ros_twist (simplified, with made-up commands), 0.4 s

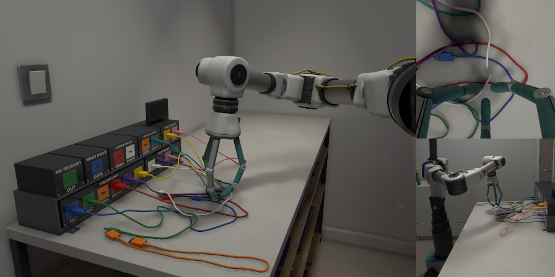R 474 -171 54, 7 8 -99, -84 54 -2, 18, tips 0 -15 200, 14 8 199, -13 8 199. Base. Camera 199 548 393, 37 -89 -25, -93 -38 -1

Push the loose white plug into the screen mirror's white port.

twist: {linear: {x: 0.084, y: -0.020, z: 0.020}, angular: {x: 0.00, y: -0.13, z: -0.71}}
gripper: {position: 0.018}
thumb: {thumb_x: 0.000, thumb_y: 0.000, thumb_z: 0.000}
index: {index_x: 0.000, index_y: 0.000, index_z: 0.000}
middle: {middle_x: 0.000, middle_y: 0.000, middle_z: 0.000}
cmd_vel: {linear: {x: 0.000, y: 0.000}, angular: {z: 0.000}}
